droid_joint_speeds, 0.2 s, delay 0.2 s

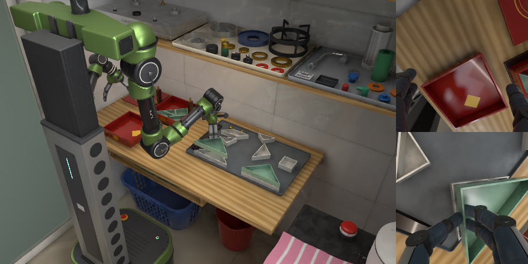R joints 17 -1 117 21 -102 125, 424 -324 91, -20 -20 -96, -69 -67 29, 0, tips 0 -6 144, 12 8 146, -12 7 147. L joints 19 -15 143 32 -100 140, 361 255 177, 0 0 -100, 81 -58 0, 126, tips 0 75 145, 12 -74 147, -12 -74 147. Torso joints 648. Base. Camera -796 -1097 1183, 66 47 -59, 57 -82 -1

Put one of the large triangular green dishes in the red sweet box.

[0.00, 0.00, 0.00, 0.00, 0.00, 0.00, 1.00, 0.000, 0.000, 0.000, 0.000, 0.000, 0.000, 0.000, 0.000, 0.000, 0.00, 0.00, 0.00, 0.00, 0.00, 0.00, 0.00, 0.000, 0.000, 0.000, 0.000, 0.000, 0.000, 0.000, 0.000, 0.000, 0.000, 0.000, 0.000, 0.00]
